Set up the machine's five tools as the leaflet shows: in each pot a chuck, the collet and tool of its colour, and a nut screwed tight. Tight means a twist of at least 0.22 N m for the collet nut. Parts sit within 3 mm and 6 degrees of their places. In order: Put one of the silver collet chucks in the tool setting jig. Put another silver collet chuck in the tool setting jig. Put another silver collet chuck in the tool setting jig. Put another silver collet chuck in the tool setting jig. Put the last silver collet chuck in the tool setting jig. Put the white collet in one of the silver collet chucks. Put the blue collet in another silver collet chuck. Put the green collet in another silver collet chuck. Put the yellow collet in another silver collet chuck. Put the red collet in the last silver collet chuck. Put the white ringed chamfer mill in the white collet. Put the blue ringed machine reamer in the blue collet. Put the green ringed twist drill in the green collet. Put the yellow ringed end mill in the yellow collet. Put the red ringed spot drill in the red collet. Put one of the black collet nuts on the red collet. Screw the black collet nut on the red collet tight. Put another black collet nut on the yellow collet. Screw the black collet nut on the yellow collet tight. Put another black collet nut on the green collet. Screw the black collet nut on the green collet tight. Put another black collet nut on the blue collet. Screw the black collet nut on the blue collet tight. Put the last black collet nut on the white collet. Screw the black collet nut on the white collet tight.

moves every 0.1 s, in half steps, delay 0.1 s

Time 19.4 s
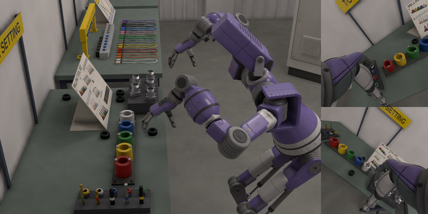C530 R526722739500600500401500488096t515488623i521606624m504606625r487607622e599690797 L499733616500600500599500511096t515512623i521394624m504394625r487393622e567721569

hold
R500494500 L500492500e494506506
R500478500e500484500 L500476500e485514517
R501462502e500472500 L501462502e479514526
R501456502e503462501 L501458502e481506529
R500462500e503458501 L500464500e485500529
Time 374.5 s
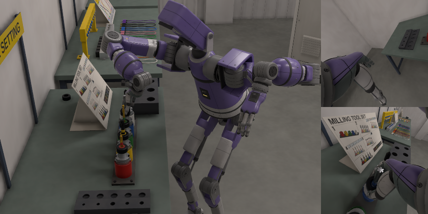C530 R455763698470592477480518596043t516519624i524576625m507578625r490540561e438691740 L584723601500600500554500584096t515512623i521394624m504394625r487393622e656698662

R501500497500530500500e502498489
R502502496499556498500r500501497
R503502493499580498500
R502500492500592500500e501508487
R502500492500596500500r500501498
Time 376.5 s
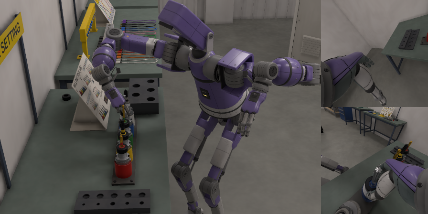C530 R454764697520593531551517416047t517515625i524577625m507579625r490542556e437701773 L584723602500600500554500584096t515512623i521394624m504394625r487393622e656698662

R505500497500410500500t500498500i500503500m500503500e486490412
R508500497500392500500t500497500i500503500
R509500499500390500500e496488405
R508500502501388502500t499498500r500499504e502488411
R507500503501386502500r500499505
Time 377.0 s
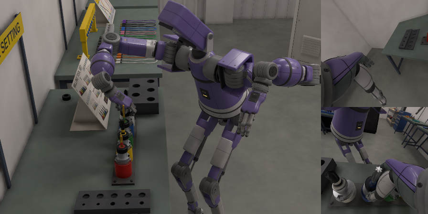C530 R455764697486593534598518492053t517512625i524581625m507581625r490542556e436698750 L584723601500600500554500584096t515512623i521394624m504394625r487393622e656698662

R507500503502390499500r500499508e508492435
R506500506500390500500t499500499
R504500507501388502500r500499505e510484460
R503500508501390502500t499500500m499500500e509486470
R502500506500388500500t499505500i499495500m499495500e506486487
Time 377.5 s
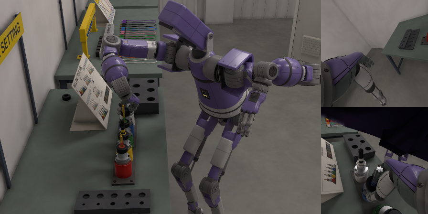C530 R455764698462593506556518581054t516512624i524581625m507581625r491540566e438696737 L584723601500600500554500584096t515512623i521394624m504394625r487393622e656698662

R500500507500390500500e504480502
R498500508500404500500t500505500m500500501e507470507
R498500504500426500500t500500501i500500501m501500500
R498500501500454500500t500506499i500497500m500497499r500501499
R500500500500478500500t501514498i500493499m500492498r500500497
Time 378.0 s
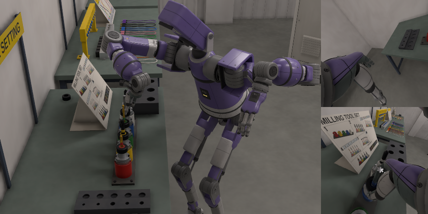C530 R455764698470593477483518597047t515517625i524578626m506580625r491540566e438691740 L584723601500600500554500584096t515512623i521394624m504394625r487393622e656698662

Rt501520496i499490498m500490498
Rt501518496m500490498r500500497
Rt501519496i499488498m500488498r500500497
R500500500500512500500e505494492
R501500497500530500500r500500497
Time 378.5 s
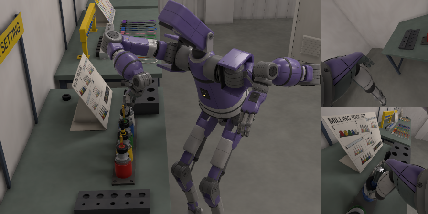C530 R455764698469593478484518597043t515519624i524576625m506578625r491540561e439691739 L584723601500600500554500584096t515512623i521394624m504394625r487393622e656698662

R502500496500554500500r500500497
R501500494500580500500
R502500492500594500500i498490498r499501498e500510488
R502500492500598500500
R500500493498596501500e497506509
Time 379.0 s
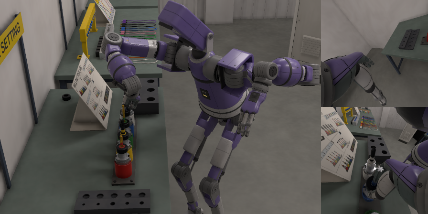C530 R455764698462593504552517584043t515519624i524577625m507578625r490541557e439693736 L584723601500600500554500584096t515512623i521394624m504394625r487393622e656698662

R497500492498596501500r500501499
R497500492500598500500
R496500493499598498500e491508541
R494500494498596501500r500501499e492504550
R494500494498596501500e492506562
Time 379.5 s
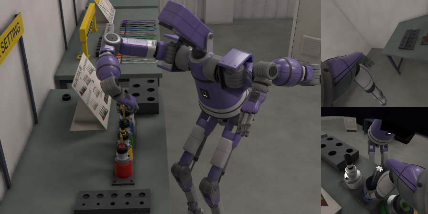C530 R455764698480592533598517511043t516519624i524576625m507578625r490542556e437695745 L584723601500600500554500584096t515512623i521394624m504394625r487393622e656698662

R495500496498596501500e494510568
R493500497498596501500
R493500497498598501500
R493500500498598501500
R493500500500586500500t500511499i500495500m500495499
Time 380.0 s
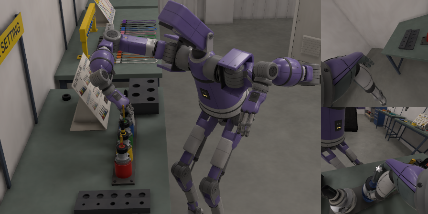C530 R455764698513593536569517430043t516518624i524576625m507577625r490543556e436699766 L584723602500600500554500584096t515512623i521394624m504394625r487393622e656698662

R496498500500568500500t500501500i500501500m500501500
R497498499499530503500t500499500
R501500497499484503500t500499500i500502500m500502500
R505500497501440502500t501499500i500502500m500502500
R506502498500408500500t500498500i500503500m500503500e486488416
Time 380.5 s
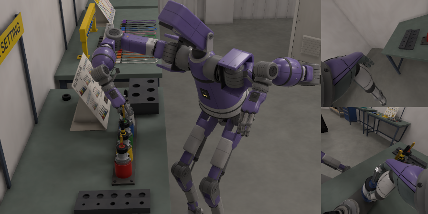C530 R454764697516593534561518423049t516514625i524578625m507579626r490543556e437700769 L584723601500600500554500584096t515512623i521394624m504394625r487393622e656698662

R508500497500394500500t500498500i500503500
R509500499500388500500t500497500r500499502
R508500502500386500500t499498500r500499505e502490411
R507500503502386499500t499499500r500498507
R507500503501390502500r500498506e509490432
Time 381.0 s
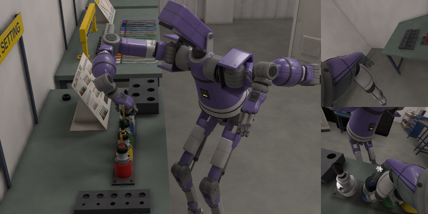C530 R455764697480593531598517512054t515512625i524581625m507581625r490541560e436698746 L584723601500600500554500584096t515512623i521394624m504394625r487393622e656698662

R506500506501388502500r500499505
R504500507500388500500e509486463
R503502508500390500500r500500502e510482472
R501498509501392502500t500505500i500495500m500495500e507482486
R500498507501390502500e503486501
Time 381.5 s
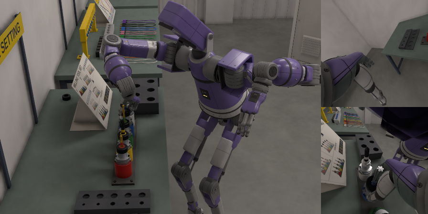C530 R455764698462593498538518591053t515512625i524580625m507581626r490540565e438694737 L584723601500600500554500584096t515512623i521394624m504394625r487393622e656698662

R499500506500402500500i500495500m499500500
R498500504500422500500t500504500i499500500
R498500501500452500500t500504499i499498500m500497499
Rt500511498i499494499m500492498r500501498
R500500500500496500500t501518496i499489498m500489497r500500497
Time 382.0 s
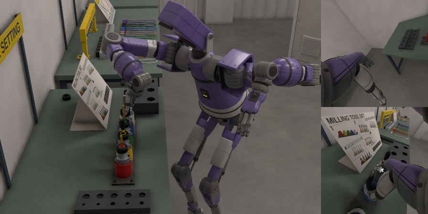C530 R455764698470593477481518596046t516517624i523578625m506579625r490540565e438693740 L584723601500600500554500584096t515512623i521394624m504394625r487393622e656699662

R500500500500500500500
Rt500519496i499488498m500489498r500500497
R502500499500512500500r500500497
R502500499500530500500
R502500496500554500500i499489499r500501497e502502484
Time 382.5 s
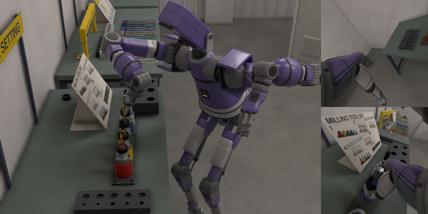C530 R455764698468593480490518598044t515518624i524576625m506578625r490540560e438694739 L584723601500600500554500584096t515512623i521394624m504394625r487393622e656699662

R503500493500580500500
R503500493500592500500e501506487
R502500492499598498500t502519496r500501498
R502500492497600499500
R499500491498598501500e494508520
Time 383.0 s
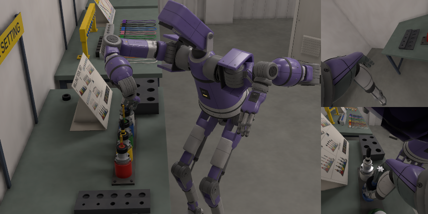C530 R455764698464593511566517573044t515518624i524576626m507578625r490542557e437696738 L584723601500600500554500584096t515512623i521394624m504394625r487393622e656698662

R497500492500598500500r500501499e494504528
R497500492498598501500e492510539
R496500493498596501500e491510553
R494500494498598501500e493508559
R494500494498598501500e495508570
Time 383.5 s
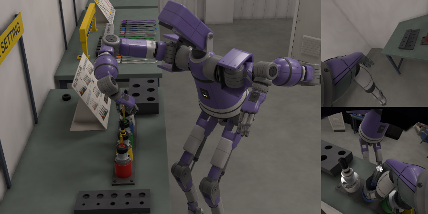C530 R455764698486592536598518493044t516518624i524576626m507578625r490543556e436699749 L584723602500600500554500584096t515512623i521394624m504394625r487393622e656698662

R492500495498598501500e500502581
R492500498498596501500e504506583
R492500498499598503500
R493500500498586501500t500510498i499495499m500495499
R494500499498568501500t500501500i500501500m500501500e513506565
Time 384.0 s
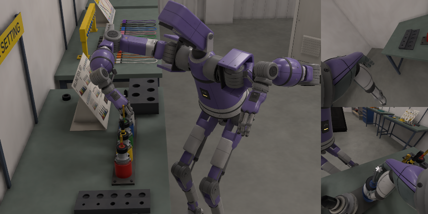C530 R455764698519592534557518420044t516517624i524575626m507577625r490543556e437701770 L584723602500600500554500584096t515512623i521394624m504394625r487393622e656698662

Rt500499500
R501498497499484503500t500499500i500502500m500502500
R503500498499442503500t500499500i500503500m500503500
R505500497498410501500t500499500i500503500m500503500e486490416
R508500497500392500500t500498500i500503500
